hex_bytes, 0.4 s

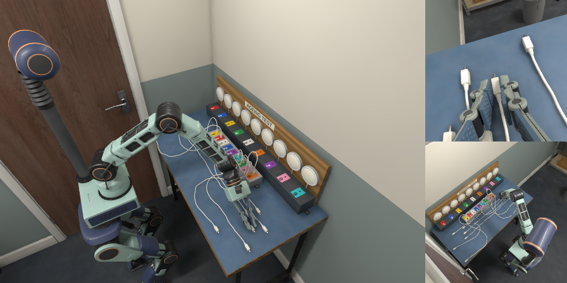R 126 1002 582, 35 65 -67, -89 0 -46, 11. Base. Camera 1024, -3 66 75, 100 4 0

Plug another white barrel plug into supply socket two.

9407AE5528896699B0FFF800800800
